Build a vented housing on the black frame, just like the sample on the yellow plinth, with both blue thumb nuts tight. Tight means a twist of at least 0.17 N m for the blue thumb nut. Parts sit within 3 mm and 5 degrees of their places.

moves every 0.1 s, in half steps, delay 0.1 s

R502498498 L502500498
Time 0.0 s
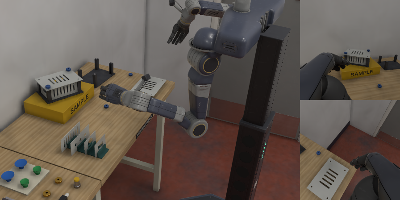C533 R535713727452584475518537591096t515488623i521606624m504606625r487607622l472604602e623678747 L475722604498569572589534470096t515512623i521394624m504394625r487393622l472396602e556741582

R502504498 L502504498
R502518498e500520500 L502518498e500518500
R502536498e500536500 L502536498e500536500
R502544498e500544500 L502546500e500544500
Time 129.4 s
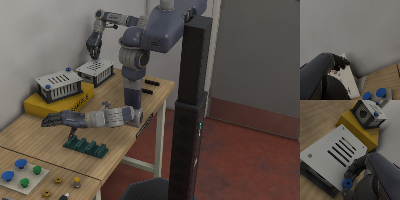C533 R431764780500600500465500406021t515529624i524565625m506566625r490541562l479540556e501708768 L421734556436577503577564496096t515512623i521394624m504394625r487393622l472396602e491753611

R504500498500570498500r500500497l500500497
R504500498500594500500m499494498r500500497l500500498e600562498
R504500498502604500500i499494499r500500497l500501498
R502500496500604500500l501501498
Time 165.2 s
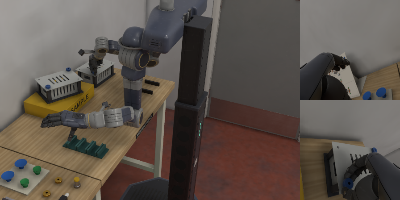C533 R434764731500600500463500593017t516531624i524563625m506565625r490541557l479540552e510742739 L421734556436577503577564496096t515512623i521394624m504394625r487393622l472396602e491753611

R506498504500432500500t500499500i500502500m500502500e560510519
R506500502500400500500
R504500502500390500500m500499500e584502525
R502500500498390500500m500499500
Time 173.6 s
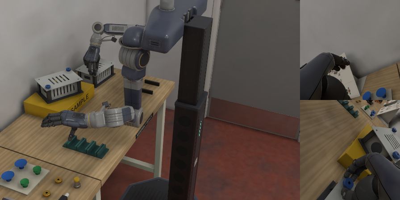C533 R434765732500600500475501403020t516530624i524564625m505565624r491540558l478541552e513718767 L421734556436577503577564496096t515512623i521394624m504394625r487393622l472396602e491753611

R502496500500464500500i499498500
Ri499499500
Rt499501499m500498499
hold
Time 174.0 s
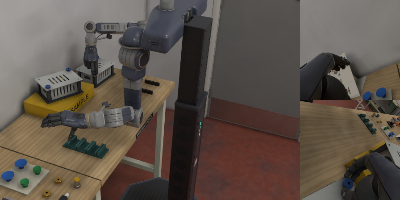C533 R434764732500600500511500401020t516529624i524564625m505565624r491540558l478541552e503713766 L421734556436577504577564496096t515512623i521394624m504394625r487393622l472396602e491753611

hold
R500500500500502500500t500500501m501501501r499500508l501498508
R502500500500510502500t500505499i499498499m501499500r499500507l501499506
R504500500500548502500r500501502l501500502
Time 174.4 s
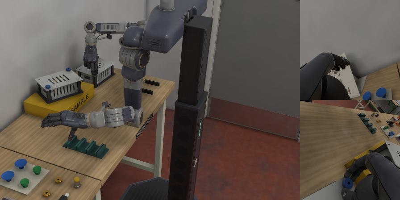C533 R434764732500600500509500400020t515529624i524564625m506565624r490540562l479539556e503713766 L421734556436577504577564496096t515512623i521394624m504394625r487393622l472396602e491753611

R504500500500586500500t501506499i499497500m500498500r500500497e582536511
R504498500500604500500t501507499i500496500m500497499r500500497
R502500500500608500500t501508499i500495499m500496499r500500497l500500498
R502502498500606500500t501509498i499494498m500494498l500500498e576538483
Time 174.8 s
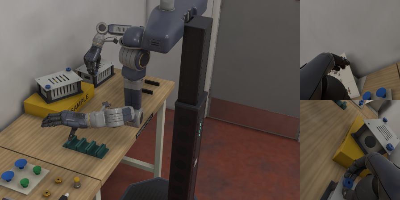C533 R434764732501600501447501415018t515532624i524564625m506566625r490540561l479540555e518720767 L421734556436577504576564496096t515512623i521394624m504394625r487393622l472396602e491754611

R502500498500602500500t502511497i499493498m499493498r500501497
R502500498500602500500t502513496i498492498m499492497r500501497l500501498
R500500500500602500500l500501498
R500500500502604500500t502514496i499492498r500501498
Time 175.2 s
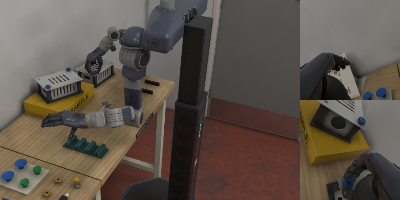C533 R434765732501600500403501477017t515532624i524563625m506564625r490541558l479541553e531729762 L421734556436577503577564496096t515512623i521394624m504394625r487393622l472396602e491753611

R500500500502608500500l500501499
R500500500502610500500m500493498r500501499l500501499
R502500502502608500500t502513496m500494498r499501499e427524453
R502500502502608498500t502512496i498494498
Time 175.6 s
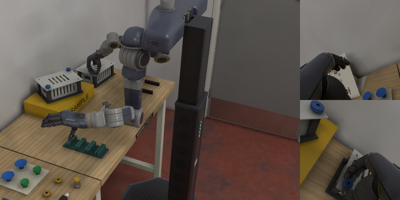C533 R434764731500600499411501546016t515531624i524562625m506564624r490542556l478542551e526741748 L421734556436577503577564496096t515512623i521394624m504394625r487393622l472396602e491753611

R502500502502606498500t501510497i498495498m500495498r500501500e403494468
R502500500502570500500t500504499i499498499m500498499r501500500
R502498500502522500500t499500500i501500500m500501500
R504498502500466500500t500498500i501502500m500502500
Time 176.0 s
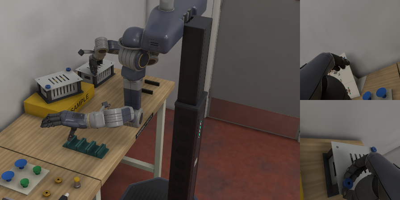C533 R434765731500600500464500593018t515530624i524563625m506564625r490543556l478542551e509741741 L421734556436577504577564496096t515512623i521394624m504394625r487393622l472396602e491754611

R504500502498420500500m500503500e572506527
R506500502500398500500i500502500m500502500
R504500500500390500500m500499500e583490539
R502498498500390500500m500499500
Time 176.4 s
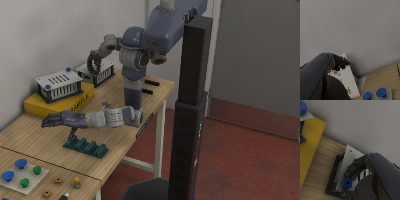C533 R434765732501600500424500565022t515529624i525565625m506567625r491543556l478542551e521742745 L421734556436577504576564496096t515512623i521394624m504394625r487393622l472396602e491753611

R502498500498392502500m500499500e549456563
R502500500498392500500
R504498502498394500500
R502498500496396502500
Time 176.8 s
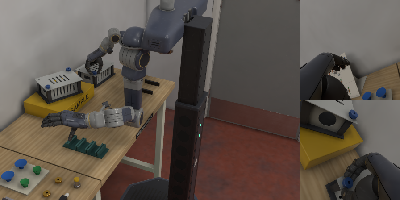C533 R434765732502600501402502479022t515529624i525566625m506566625r491543556l478542551e531733759 L421734556436577504577564496096t515512623i521394624m504394625r487393622l472396602e491754611

R500498500496398502500
R500496500498396502500i500499500m500499500
R500496498498394500500i500498500
R500498498498392500500
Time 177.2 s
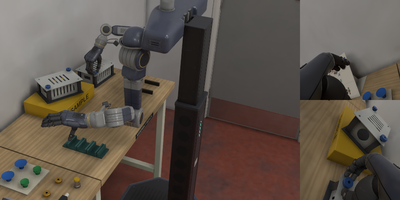C533 R434765732501600501438501421022t515529624i525566625m506566625r491543556l478542551e523721768 L421734556436577503577564496096t515512623i521394624m504394625r487393622l472396602e491754611

R500498500498392502500i499499500m501500500r500499502l500499502
R502496500498422502500t500501500i499499500r499498510l501497509e424462491
R502496498500468500500t500506499i499497499m500497499r499498508l501498507
R504500500502524500500t501513497i499493498m500494498r499500503l501499503
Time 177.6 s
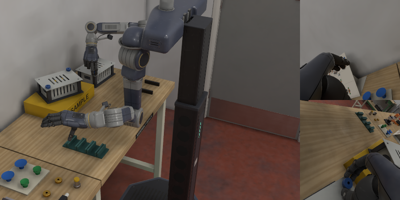C533 R434764732500600500509500400021t515529624i524565625m507566625r490541562l479540556e504713767 L421734556436577503577564496096t515512623i521394624m504394625r487393622l472396602e491753611

R504500500502574500500t501516495i499492497m499493497r500500497l501500498
R504500500500600500500i499493498e592542507
R504500500500606500500t503514496i499492498m500493498r500500497l501500498
R502500500500604500500r500500497l500500498
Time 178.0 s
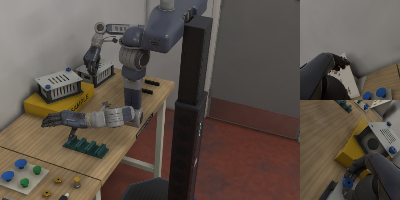C533 R434765732501600501454501411016t514533623i524563625m506565624r490540561l479539556e516718768 L421734556436577504576564496096t515512623i521394624m504394625r487393622l472396602e491753611

R502500498500602502500i498492498l500500498e568534485
R502500498502600502500r500501497l500500498
R502500498500598500500
R502500498500598500500t503512496l500501498
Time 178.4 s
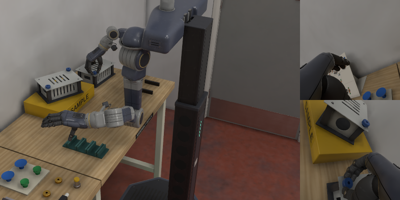C533 R434765732501600500405501468016t515532624i524563625m507564625r490541558l479539553e530726765 L421734556436577504577564496096t515512623i521394624m504394625r487393622l472396602e491754611

R500500498500602500500
R500500500502606500500i499493498m499494498r500501499l500501499
R502500500502608500500l500501499
R502500500502610500500e419520451
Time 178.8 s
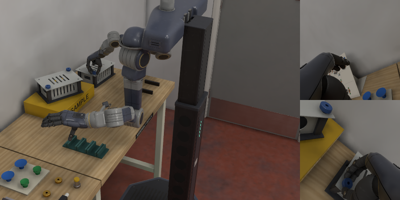C533 R434765732500600499410500544017t515531624i524563625m506563625r490542557l478541552e528738753 L421734556436577503577564496096t515512623i521394624m504394625r487393622l472396602e491754611

R500500500502610498500r499501499l500501499
R500500500502594498500t501508498i499496499m500497499
R502500500500552500500t500502500i500499500m500499500r500500501l500500501
R504500500500502498500t500499500i500501500m500501500r501499501l500499501e496496504
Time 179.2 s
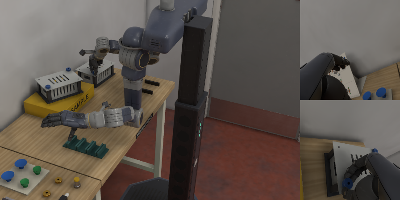C533 R434765731500600500462500592017t515531624i524563625m506563625r490543556l478542551e510741742 L421734556436577503577564496096t515512623i521394624m504394625r487393622l472396602e491754611

R504500502500446498500t501499500i500502500m500502500e542498525
R504500502500408498500
R504500500500394500500e589496539
R504500500500390500500
